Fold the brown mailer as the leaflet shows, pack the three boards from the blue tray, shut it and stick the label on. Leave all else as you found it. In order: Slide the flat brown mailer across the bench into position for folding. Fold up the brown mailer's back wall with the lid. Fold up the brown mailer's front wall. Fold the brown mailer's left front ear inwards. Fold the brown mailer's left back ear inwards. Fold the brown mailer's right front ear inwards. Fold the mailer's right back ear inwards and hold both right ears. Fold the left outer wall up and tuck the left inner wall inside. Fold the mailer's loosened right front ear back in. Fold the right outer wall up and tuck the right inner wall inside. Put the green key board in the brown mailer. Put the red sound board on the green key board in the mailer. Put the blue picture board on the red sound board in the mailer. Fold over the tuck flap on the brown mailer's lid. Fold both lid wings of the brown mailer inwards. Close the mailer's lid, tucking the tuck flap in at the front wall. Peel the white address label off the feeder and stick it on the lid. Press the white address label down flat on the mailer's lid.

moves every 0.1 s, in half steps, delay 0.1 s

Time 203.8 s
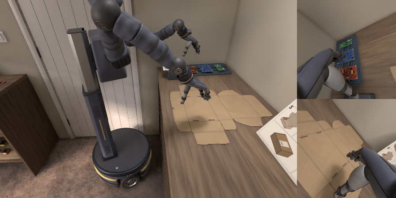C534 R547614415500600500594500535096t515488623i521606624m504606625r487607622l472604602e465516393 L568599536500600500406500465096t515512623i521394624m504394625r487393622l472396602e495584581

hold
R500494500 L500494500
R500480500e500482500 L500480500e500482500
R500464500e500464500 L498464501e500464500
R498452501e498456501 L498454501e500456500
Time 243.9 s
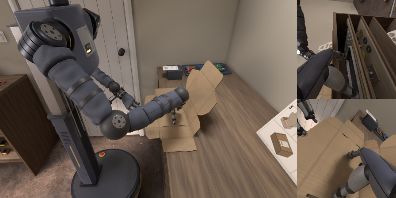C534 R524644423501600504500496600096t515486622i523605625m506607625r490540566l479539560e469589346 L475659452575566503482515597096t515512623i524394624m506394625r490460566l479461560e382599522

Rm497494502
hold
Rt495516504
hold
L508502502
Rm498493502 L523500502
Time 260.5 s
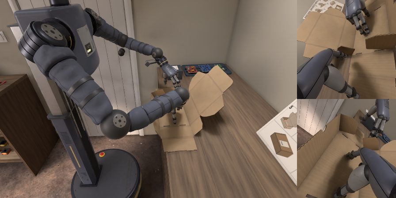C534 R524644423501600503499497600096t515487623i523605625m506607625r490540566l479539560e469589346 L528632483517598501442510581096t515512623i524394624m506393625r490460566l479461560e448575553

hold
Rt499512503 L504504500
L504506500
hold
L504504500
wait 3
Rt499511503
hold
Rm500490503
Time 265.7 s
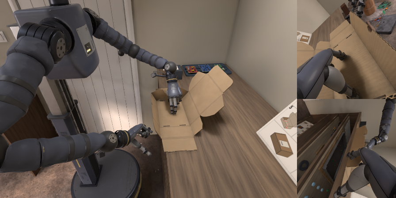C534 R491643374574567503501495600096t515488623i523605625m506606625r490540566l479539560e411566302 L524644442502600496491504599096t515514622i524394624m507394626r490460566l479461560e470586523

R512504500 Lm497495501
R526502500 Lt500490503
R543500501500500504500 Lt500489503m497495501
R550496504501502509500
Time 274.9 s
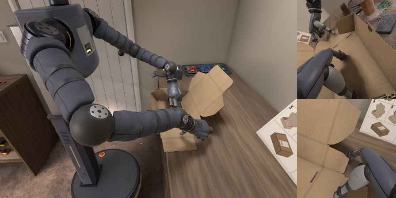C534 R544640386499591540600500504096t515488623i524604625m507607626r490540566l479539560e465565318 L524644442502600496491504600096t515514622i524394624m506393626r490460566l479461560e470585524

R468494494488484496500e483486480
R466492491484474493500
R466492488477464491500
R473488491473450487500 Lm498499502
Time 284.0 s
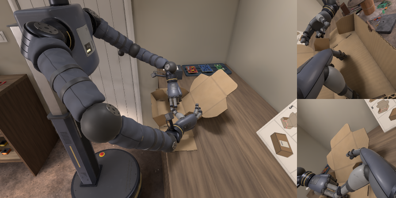C534 R535621405499507600600492502096t515488623i524606624m507606625r490540566l479539560e469567323 L524644442502600497491504600096t515514621i524394624m506393625r490460566l479461560e470585524

hold
hold
hold
Lm497499502
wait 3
R509514506501502513500
R509522514501504523500
R500520512499502524500 Lt498493502
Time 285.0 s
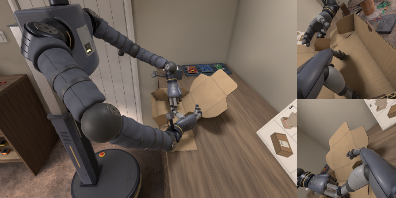C534 R535622407500507600600501500096t515488623i524606624m507606625r490540566l479539560e469567323 L524644442502600496491504600096t515514621i524394624m506393626r490460566l479461560e470585524

R492516503498502520500 Lm497499501
R483510496500502512500
R479506497
R479508497499500503500m499500501e491494489
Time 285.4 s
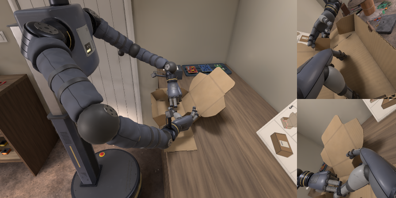C534 R531623407500507600600509499096t515488623i524606624m508607625r490540566l479539560e467566320 L524644442502600496491504600096t515515622i524394624m506394625r490460566l479461560e470585524

R480508498500500504500m498499501 Lm498498501
R477510498501500509500m497499501
R477514498500500512500m496498500
R479516497500500514500 Lt499493501
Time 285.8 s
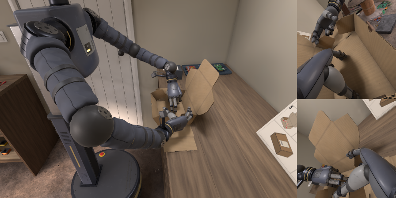C534 R525624407500507600599512499096t515488623i524606624m509606626r490540566l479539560e465565318 L524644442502600496491504600096t515514622i524394624m506394625r490460566l479461560e470585523

R479520497499500517500m495500500
R483524496500500514500
R488528496500498507500m494503500 Lm498499501
R496530493500496496500m494505499
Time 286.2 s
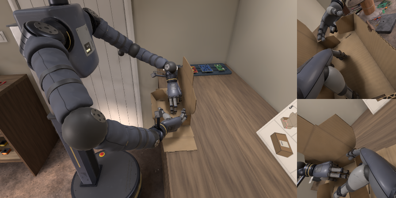C534 R520625407500507600598518499096t515488623i524606624m510602626r490540566l479539560e462565316 L524644442502600497491503600096t514514622i524394624m506393625r490460566l479461560e470585523

R500532493500494486500m493505499
R500534493500494481500i500499501 Lm498500501
R500532493500494481500i500500501m491504499
R503528493
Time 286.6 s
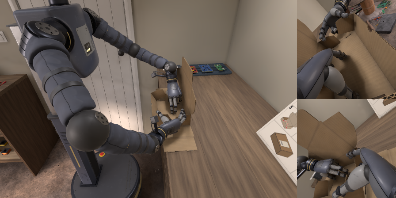C534 R518628406496507600600499504096t522488623i524606624m510607625r490540566l479539560e463569319 L524644442502600497491503600096t514514622i524394624m506393625r490460566l479461560e471585523

Rt492500500m490502499 Lt500493502
R506522494499500506500t490500500 Lm499501502
Rt488500500m489501500
Rt487500499m489500500
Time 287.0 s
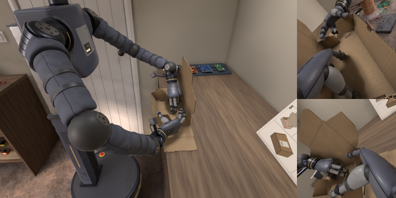C534 R518628406496507600600498504096t522488623i524604625m508608625r490540566l479539560e463570319 L524644442502600497491503600096t514514621i524394624m506393625r490460566l479461560e471585523

Rt486500499m489500500 Lm499500502
Rt486501499
R506526494t486500499m490500500 Lt501493501
R506528494499500506500t491505501i500496501m495495500 Lm499500502
R508528495499500503500t495513501i500488501m499487500
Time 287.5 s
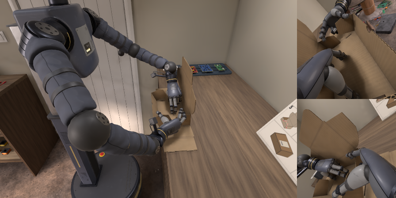C534 R518627406496507600600498504096t519488623i524604625m506607625r490540566l479539560e463569319 L524644442502600497491503600096t514514622i524394624m506393625r490460566l479461560e470585523

R513528494500500500500t495512501
R513524494501500497500t494510499m498488500 Lm499501502
R512522497500500496500t493505499i500495499m497494500
R512522497500500496500t492499499i500498499m497495500 Lt500493502
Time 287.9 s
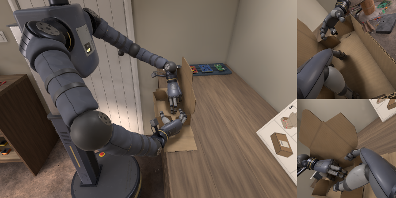C534 R520628406496507600600494504076t523503625i524592626m509596625r490540566l479539560e463571320 L524644442502600497491504600096t515514621i524394624m507393625r490460566l479461560e470585523

R512522497500500493500t490500499i500497499m497495500 Lm498501502
R512522497501500490500t489509500i500498500m498495500r500500499l500501499
R512522497500498488500t489518499i499492501m498492500r500500497l501500497
R512524500499498487500t489513499i499492500m498492499l501501497 Lm498501501
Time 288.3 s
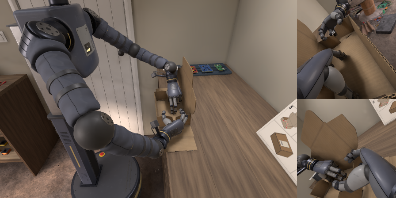C534 R521629406497507600599488504063t527510624i524588625m508588625r490540566l478539560e464572322 L524644442502600496491504600096t515514621i524394624m507394626r490460566l479461560e470585523

R512522500500500486500t490501500i500496500m498496500r500500497
R513522499502500485500t490491501i500501500m498501500r500500497l501501497
R516524499501498483500t489489501i500504500m499504501r500500497
R515524498499498484500t487490501r500500497l500500498
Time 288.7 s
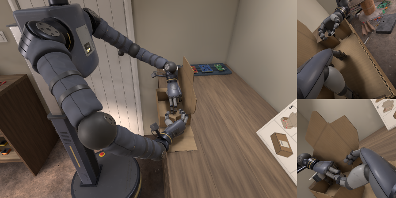C534 R523629406496506600597475505048t530519624i523583626m507583625r490540562l479540556e465576326 L524644442502600497491504600096t514514622i524394624m506394625r490460566l479461560e470585523

R513526499500500488500t484492500i500503500m500503500r500501498l500501499
R509526499500500493500t482493500r500501500
R508524497t481493501i501502500r500501501l500500501 Lm499501502
Rm499501500r500500502l500499502
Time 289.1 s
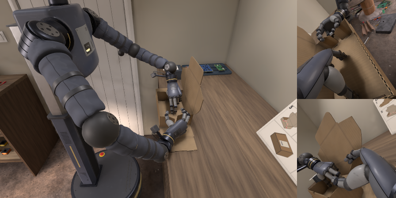C534 R524629406496506600595470506056t535515624i523586626m507587625r490541560l479541554e466577327 L524644442502600497491504600096t514514622i524394624m506394625r490460566l479461560e470585523

Rr500500503l500499503
Rt480494500
Rr500500502 Lt501493501
Rl500500501
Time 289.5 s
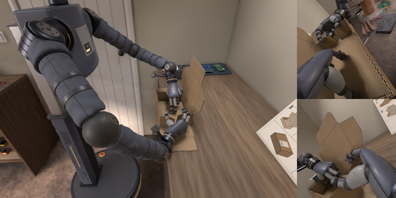C534 R524629406496506600595470506059t535513624i524587626m507588625r490541563l479540557e466577327 L524644442502600497491504600096t514514622i524394624m506393625r490460566l479461560e470585523

Ri500501500
Rr500500501
Rl501500501 Lt502493502m499502502
hold
Rt481493501
hold
Lm499501501
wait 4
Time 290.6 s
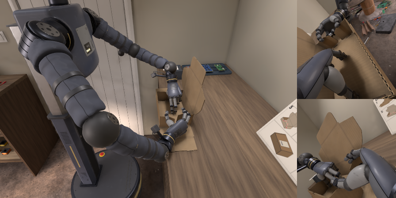C534 R525629406496506600595470506061t535512624i524588626m507588625r490541565l479540559e466577327 L524644442502600497491503600096t515514622i524394624m506393625r490460566l479461560e471585523

hold
hold
hold
hold
Lm499502502
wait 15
Lt501493502m499502503
hold
hold
Lm499502502
hold
hold
Lt501493501m499501501
hold
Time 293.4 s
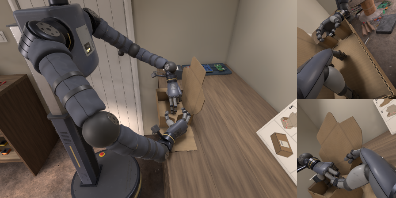C534 R525629406496506600595470506061t535512624i524588626m507588625r490541565l479540559e466577327 L524644442502600496491504600096t515514622i524394624m506394626r490460566l479461560e470585523

hold
Lt501494501
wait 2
Lm499503501
hold
L498532501t500484504i500509501m499507500
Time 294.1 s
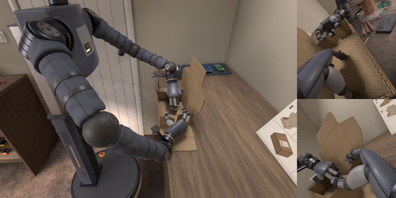C534 R525629406496506600595470506061t535512624i524588626m507588625r490541565l479540559e466577327 L524644442502600497491503600096t515514621i524394624m506393625r490460566l479461560e470585523

L497496502t500478504i500517502m500513501
L497456502t501478503i500515501m500514501
L502422499i500512500m501513500
L501408502t500493500i500503500m500512500
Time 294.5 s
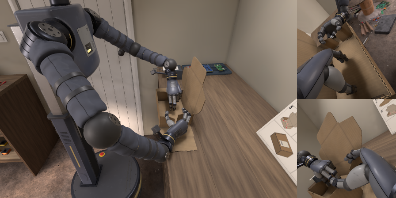C534 R525629406496506600595470506062t536510624i524588626m507588625r490541565l479540559e466577327 L523637443501600498491502600070t515494625i524411626m506406625r490460566l479461560e471583525

L497412514500500500500t500500499i500504500m500510500
R501524497 L495426534496496498500t500499500i500503500m500505500
L488458567492494495500t500503500i500499500m500501500
L482488594490492492500t500489500i500505500m500506499r500500498l500499499
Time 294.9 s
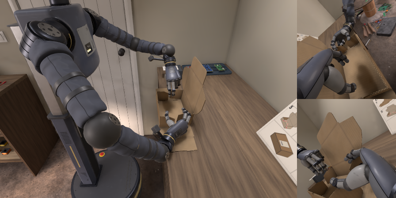C534 R525629406496506600595470506062t536510624i524588626m507588625r490541565l479540559e466577327 L521619450503600496489505599061t515492625i524416626m506416625r490460566l479461560e468576537

L478504608489490490500t499500500i500500499m500501500r500500499l500499500
L478508608489490490500t500492500i500505500m500504500r500500499l500500499
L477514607486490490500t500503500i500499500m500498501r500500501l500500501
L475524603483486487500m500498500e400460570
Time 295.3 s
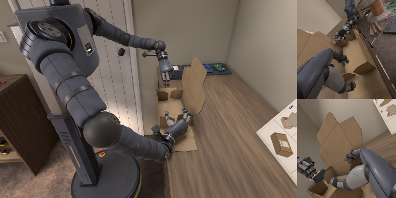C534 R525629406496506600595470506062t536510624i524588626m507588625r490541565l479540559e466577327 L516619471511599488483513598052t515486625i524418625m506419625r490460565l479461559e454573551

L472542598475482483500e397462558
Re506510513 L471554589473482479500e397478539
L472558572477486474500
L472556553484488470500
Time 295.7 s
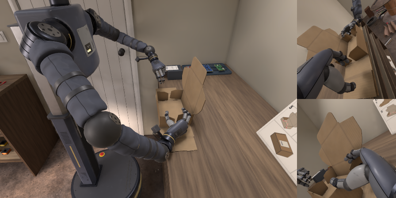C534 R525629406496506600595470506062t536510624i524588626m507588625r490541565l479540559e467576327 L509628492530591472475536590057t515489625i524417625m506417625r490460566l479461560e427566564

L469556541488492463500
L465562531493496452500
L461566525498498444500
L460570518502500440500e391612387
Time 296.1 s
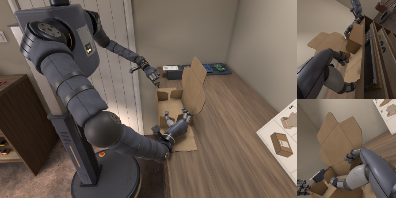C534 R525629406496506600595470506062t536510624i524588626m507588625r490541565l479540559e467576327 L501640500560573468486549586057t515489625i524417625m506417625r490460566l479461560e404581555

L461574513504502439500e415614362
L474574504504502455500e462594373
L493570500502502473500e504570401
L510564496501502487500e528550432
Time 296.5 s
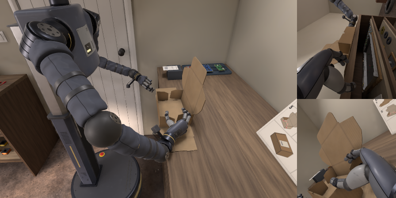C534 R525629406496506600595470506062t536511624i524588626m507588625r490541565l479540559e467576327 L496653503582548469504549587057t515489625i524417625m506417625r490460566l479461560e394601530

L516556495
L514534496
hold
hold
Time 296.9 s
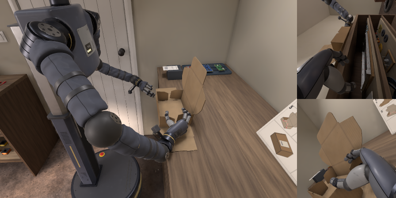C534 R525629406496506600595470506062t536511624i524588626m507588625r490541565l479540559e467576327 L497661502583547469506548587057t515489625i524417625m506417625r490460566l479461560e399605525

hold
L519502500
L532500501
L534490502498500504500
L528480503495500508500
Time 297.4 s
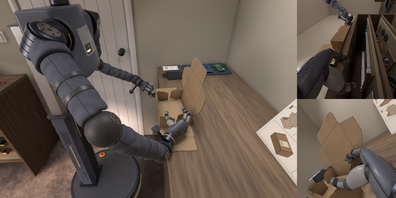C534 R525629406496506600595470506062t536511624i524588626m507588625r490541565l479540559e467576327 L500660502582547469506548588057t515489625i524417625m506417625r490460566l479461560e401605525

L518470505496500512500
L511460507495500515500
L510454505493502519500
L513450501489502524500e499472543
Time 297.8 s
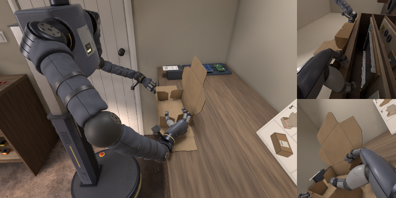C534 R525629406496506600595470506062t536511624i524588626m507589625r490541565l479540559e467576327 L504653504577554466501552585057t515489625i524417625m506417625r490460566l479461560e401602531

L514448496487502527500
L515448490488504529500
L518448484489504531500
L522450479490504530500
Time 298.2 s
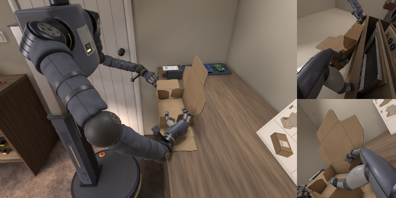C534 R525629406496506600595470506062t536511624i524588626m507589625r490541565l479540559e467576327 L505643503566564460493558581057t515489625i524417625m507417625r490460566l479461560e402597538

L525454472491504527500
L526458470490504525500e536476534
L526460467492504524500
L527462464493506523500
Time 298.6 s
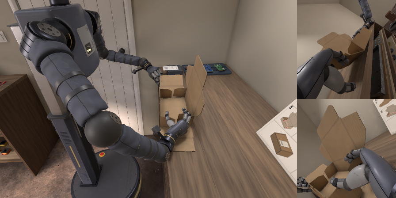C534 R525629405496506600595470506062t536511624i524588626m507589625r490541565l479540559e467576327 L509633497551573454483561578056t515489625i524417625m507418625r490460566l479461560e409591547

L528466461497508521500
L527472460498510520500
L527476460500510519500
L524480459503510517500
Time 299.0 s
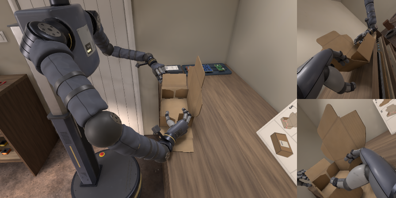C534 R525630406496506600595470506061t536511624i524588626m507589625r490541565l479540559e467576327 L513625488536578449478560577056t515489625i524417625m506418625r490460566l479461560e419588551

L521486458503512512500
L518490460504512510500
L517494463504512507500
L515498467505512504500
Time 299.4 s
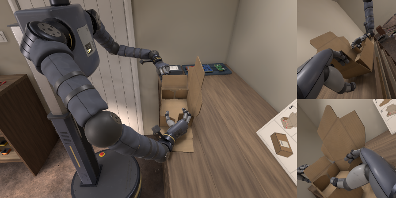C534 R525630406496506600595470506061t536512624i524588626m507589625r490541565l479540559e467576327 L516621479522583449480555581056t515489625i524418625m506417625r490460566l479461560e432587549

L513502468504510502500e534500490
L513502468504512502500i500498500
L514502470506512501500
L512502471506510501500
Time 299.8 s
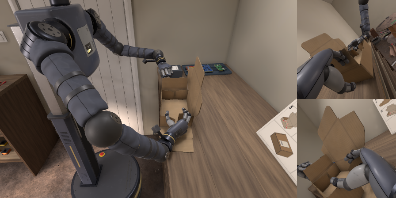C534 R525630406496506600595470506061t536512624i524588626m507589625r490541565l479540559e467576327 L518621473517585449486553584056t515489625i524418625m506417625r490460566l479461560e438587548

L509502480503506501500
Li501496500
Li501494500
hold
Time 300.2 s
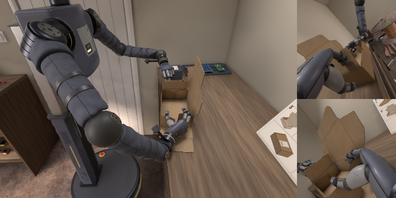C534 R525630406496506600595470505061t536512624i524588626m507589625r490541565l479540559e467576327 L519621469514586450490551585055t515489625i524420625m506417625r490460566l479461560e442588545

R500522496498502497500t479499500i500496500m500496500 Li501493500
R498518494498508508500t480503500i499494500m499493500r500500499l500500499
R497514492501516521500t480505501i499494500m499493500r500500497l500500497 Li500493501
R497510492502520525500t482501501i500497500m499495500 Li500493501
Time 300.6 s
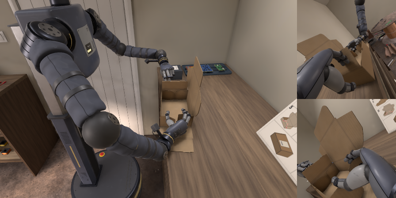C534 R525629406500507600597476502054t532514624i523583626m508585625r490541564l479540558e466575326 L519621469514586450490551585056t515489625i524419625m506417625r490460566l479461560e442588545

R498510494500518526500t486499500i500501500m498498500r500500497
R501510494500510519500t490497500m498500500l500501498 Li500493500
Rt493497500m497501500l500500499 Li500493500
Rt496496500i500501500r499500501l500500501
